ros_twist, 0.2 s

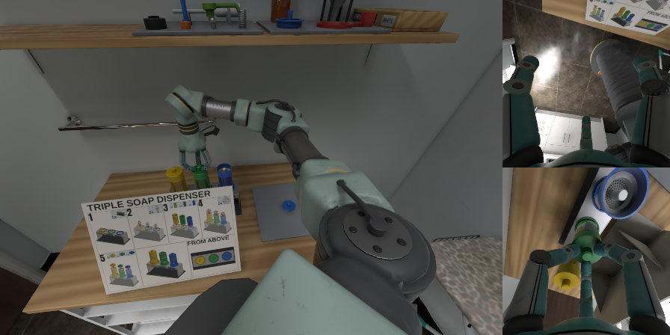R 567 -340 235, 1 0 -100, -73 68 0, 23, tips 0 -19 146, 19 11 146, -16 9 146. L 430 141 483, 0 0 -100, 0 -100 0, 142, tips 0 82 147, 71 -41 147, -71 -41 147. Base. Head -50 41. Camera 82 -65 694, 48 -57 -66, -76 -65 0

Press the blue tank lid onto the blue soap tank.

right_twist: {linear: {x: -0.002, y: -0.001, z: 0.000}, angular: {x: 0.00, y: 0.00, z: 0.00}}
right_gripper: {position: 0.026}
right_thumb: {thumb_x: 0.000, thumb_y: -0.008, thumb_z: 0.004}
right_index: {index_x: -0.007, index_y: -0.004, index_z: 0.004}
right_middle: {middle_x: 0.000, middle_y: 0.000, middle_z: 0.000}
left_twist: {linear: {x: 0.000, y: 0.000, z: 0.000}, angular: {x: 0.00, y: 0.00, z: 0.00}}
left_gripper: {position: 0.142}
left_thumb: {thumb_x: 0.000, thumb_y: 0.000, thumb_z: 0.000}
left_index: {index_x: 0.000, index_y: 0.000, index_z: 0.000}
left_middle: {middle_x: 0.000, middle_y: 0.000, middle_z: 0.000}
cmd_vel: {linear: {x: 0.000, y: 0.000}, angular: {z: 0.00}}
head: {pan: 0.00, tilt: 0.00}
